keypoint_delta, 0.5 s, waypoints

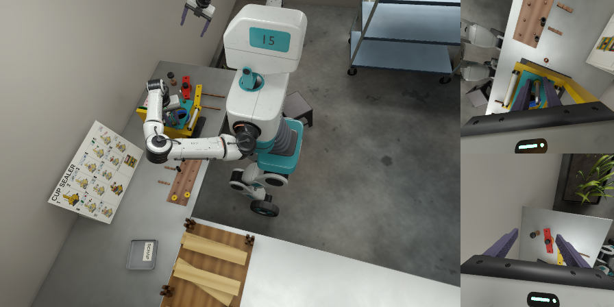R -279 882 1197, -48 87 14, 83 50 -24, 102. L -372 1035 714, 0 100 0, -97 0 -26, 31. Base. Camera 1209, -8 89 46, 100 9 0

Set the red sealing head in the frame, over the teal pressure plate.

R500500500 L500487499500500500500500499 B500500500
